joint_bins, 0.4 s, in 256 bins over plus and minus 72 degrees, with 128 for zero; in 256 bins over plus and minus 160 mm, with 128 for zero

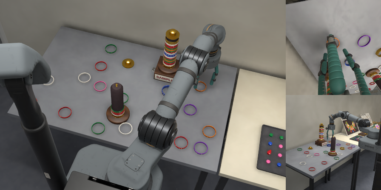R joints 18 -8 73 42 -21 77 24, 710 -139 50, 0 1 -100, -83 -55 0, 76. Torso joints 782. Base. Camera -396 -156 1388, 57 15 -81, 29 -96 3

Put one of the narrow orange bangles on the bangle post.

128 129 134 127 131 122 129 110 128 128 128 128
